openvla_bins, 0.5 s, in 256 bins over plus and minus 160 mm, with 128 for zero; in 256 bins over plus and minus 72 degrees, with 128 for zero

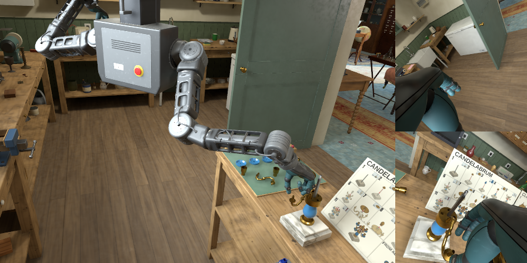R 344 206 1030, -4 87 49, 100 0 7, 32, tips 15 23 125, 24 71 126, 6 70 125, -10 40 66. L -559 -607 1732, -6 89 46, -44 39 -81, 96, tips 15 12 123, 21 -106 124, 4 -106 125, -13 -107 122. Base. Camera 861, 6 -89 -46

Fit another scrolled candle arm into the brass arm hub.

127 117 148 130 129 140 57 129 136 127 128 124 127 128 125 127 128 128 128 128 128 128 128 128 128 255 128 128 128 128 128 128 128 128 128 128 128 128 128 128 128
